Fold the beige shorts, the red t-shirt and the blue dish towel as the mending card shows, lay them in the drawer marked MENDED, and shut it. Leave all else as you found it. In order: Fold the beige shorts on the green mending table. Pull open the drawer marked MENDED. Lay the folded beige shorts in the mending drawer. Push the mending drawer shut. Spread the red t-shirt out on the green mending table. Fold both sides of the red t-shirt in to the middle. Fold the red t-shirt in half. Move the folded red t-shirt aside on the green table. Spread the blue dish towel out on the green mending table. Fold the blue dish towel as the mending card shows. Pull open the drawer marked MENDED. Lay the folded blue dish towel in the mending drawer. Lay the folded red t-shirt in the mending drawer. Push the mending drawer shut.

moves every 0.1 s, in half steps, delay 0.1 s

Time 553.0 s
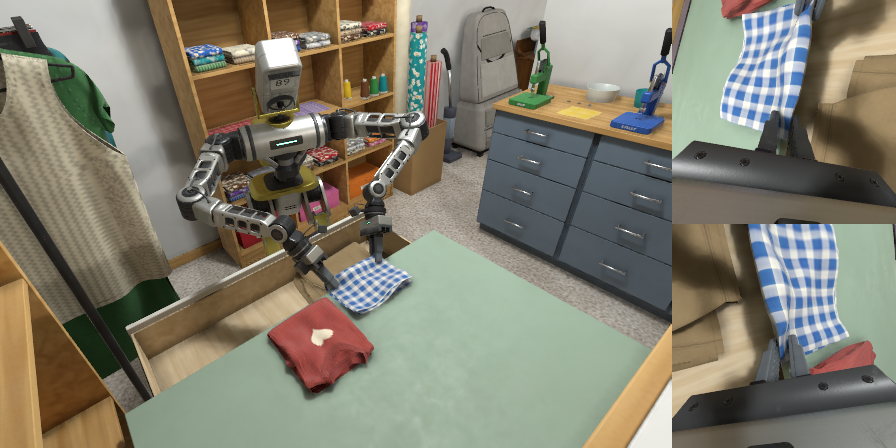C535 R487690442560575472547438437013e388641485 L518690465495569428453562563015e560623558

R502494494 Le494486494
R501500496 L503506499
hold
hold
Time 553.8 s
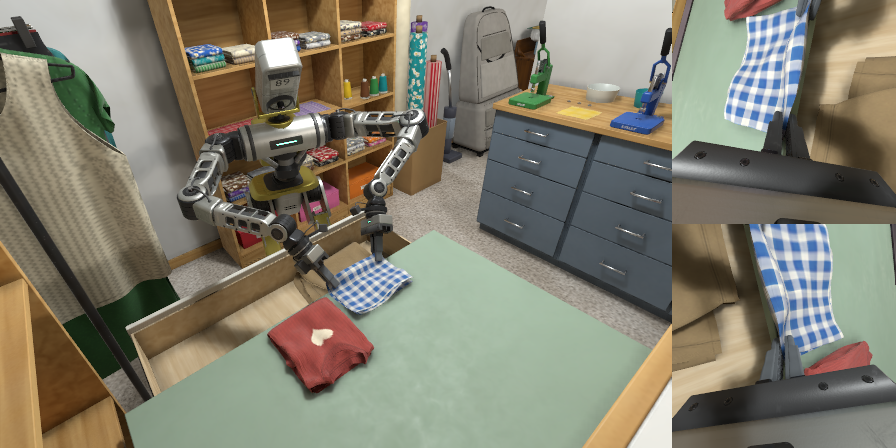C535 R488689441560575472547438437005e389640485 L519689465495569428453562563007e559621558

hold
R500502500
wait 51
R500504500
hold
hold
R500492500 L501496503
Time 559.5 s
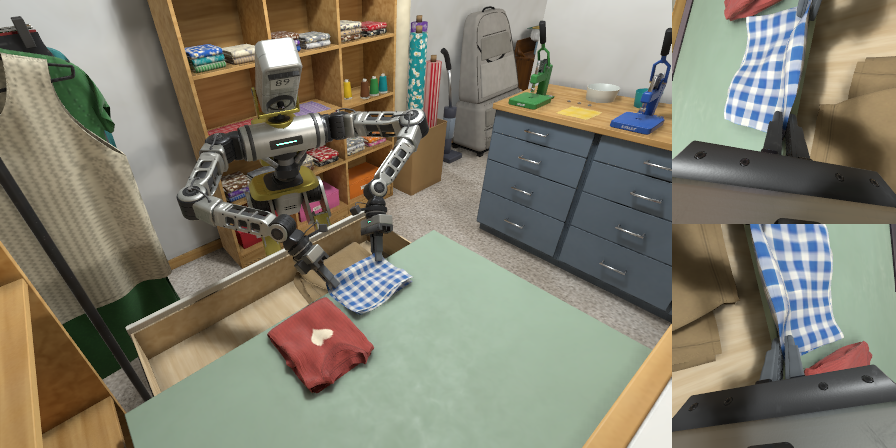C535 R488689442560575472547438437005e389640485 L519689465495569428453562563007e559621558

R498478499 L501482504
R497468501 L499472504
R497466503 L499466504
R497462503 L499464504
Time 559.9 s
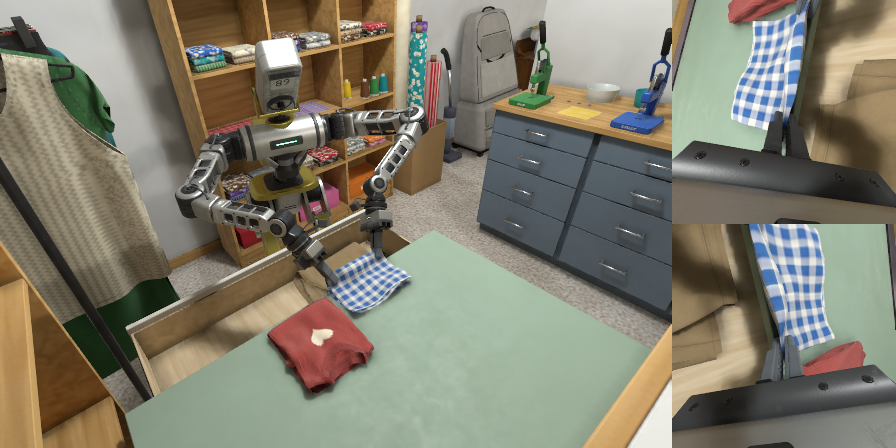C535 R488685442560575472547438437005e388639485 L518685465495570428453561563007e560619559

R497460503 L499460504
R497458503501500503500 L496458505502500501500
R496454505503500503500 L494454504505498504500
R494450506505500504500 L494450506505498504500
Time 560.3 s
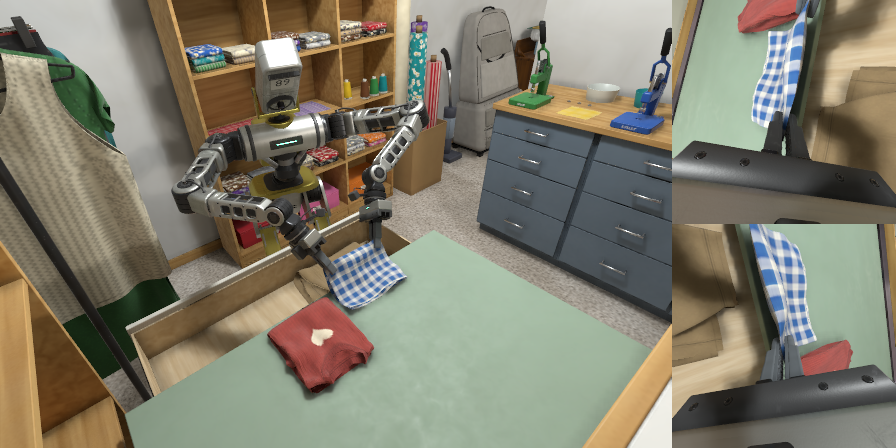C535 R487675443559576473548440436005e387633485 L518675466494571429451560564007e560613561

R492448506505500504500 L494448506505500504500
R492450506505500504500e500466500 L491450507505500504500e493468508
R489452507505500504500 L489452507505500504500
R478454507507500505500 L478456507508500503500
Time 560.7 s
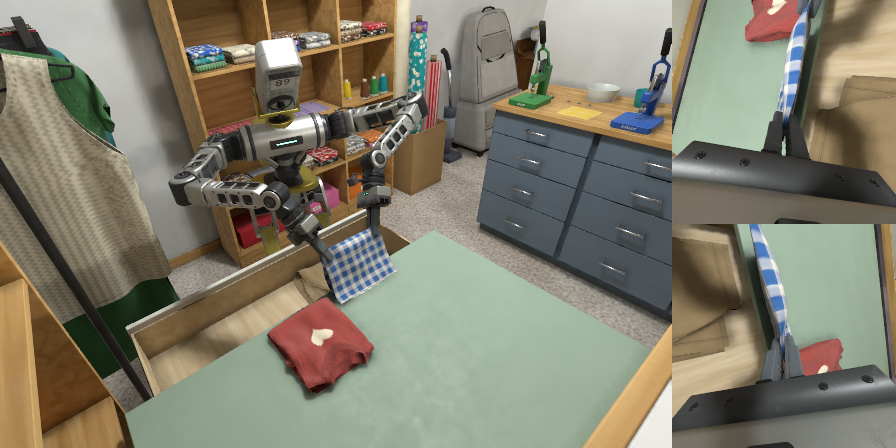C535 R485665444557578475550443434005e387628485 L516665467493573432450557565007e559608563

R466456505507500505500 L469458504507500505500
R456466497507500505500 L456464497507500505500
R450474491507500505500 L448474492507500505500
R443488480507500505500 L445488481507500505500
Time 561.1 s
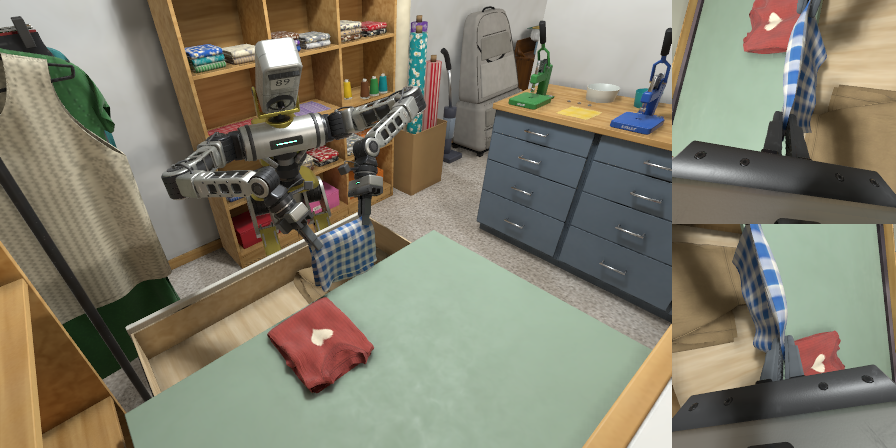C535 R476656444554582480552449431005e382623486 L507656467490576436448551569007e555602560

R440498470 L443498469e461486454
R434506459 L436506460e450490444
R428508453501500503500 L427508455502500501500e443496439
R423512447503500503500 L423512449503500503500e436506435
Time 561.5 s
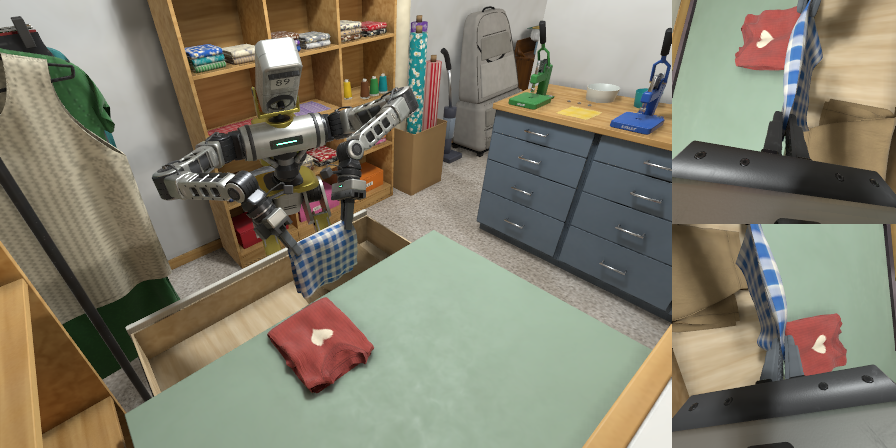C535 R462656436553583482553451430005e375624487 L493657459489578438447548570007e544600548

R421514447503500503500 L421514447e433510438
R425516448 L425516448501500503500e433514444
R432516452502500501500 L432516452
R444520461503500503500 L446518462502500501500
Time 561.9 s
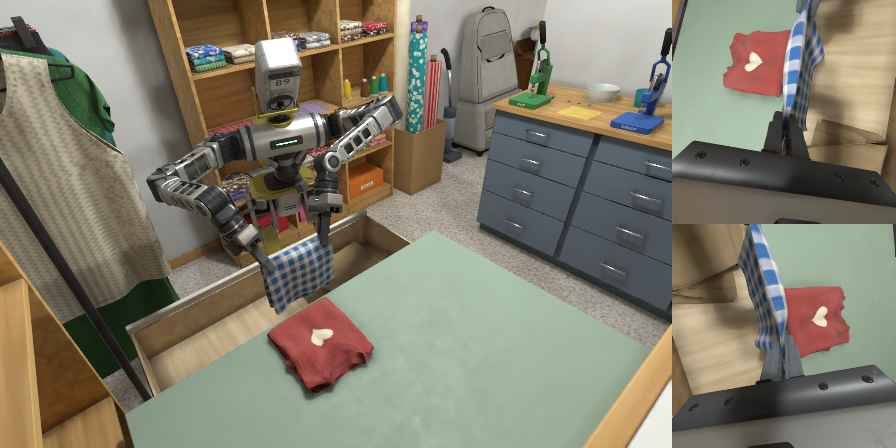C535 R446660425552584483553453430005e371627488 L477660449487578439447546571007e530603536

R456522468 L456520469502500501500
R470526477 L470526477501500503500
R477532481 L479532482
R482542485502502501500 L485542484
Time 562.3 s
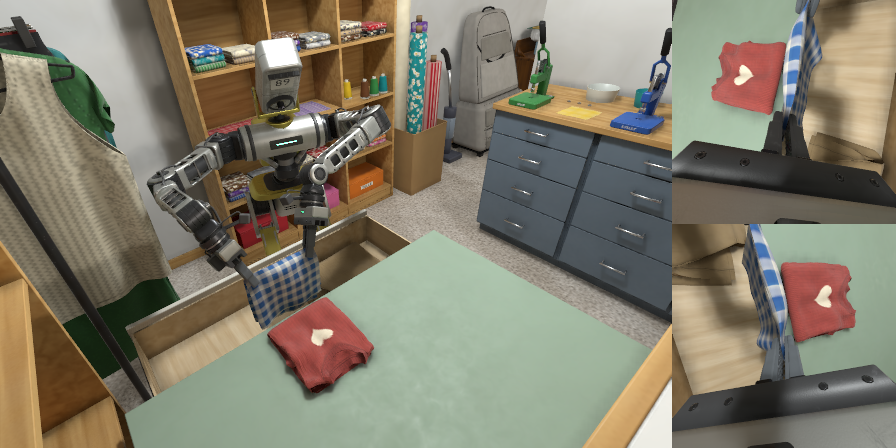C535 R439665420551585484554455429005e371629488 L470666443487579440446545571007e522608530

R484550486 L484552486500500500500
R485560488 L487560489
R489566490 L491564490502500501500
R493572491501500503500 L494572492
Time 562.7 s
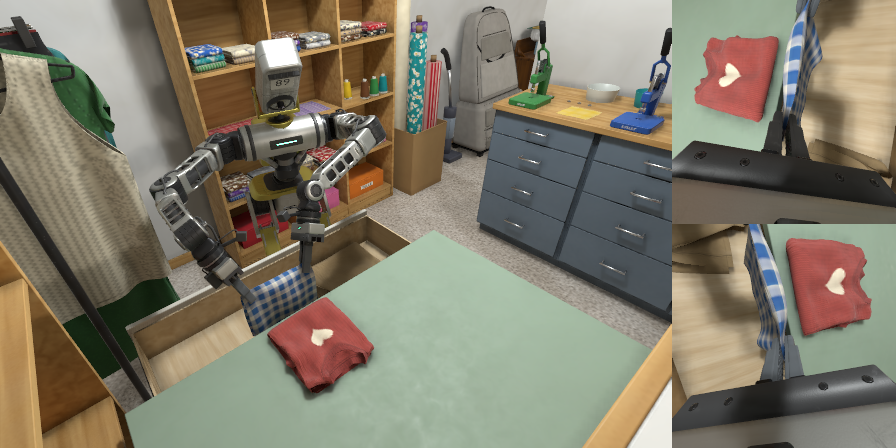C535 R436676417550585485554455428005e372633488 L467676441486579441446544571007e519613528

R496570492 L496570494
R499544497 L499544497
R500514500 L500516500
hold
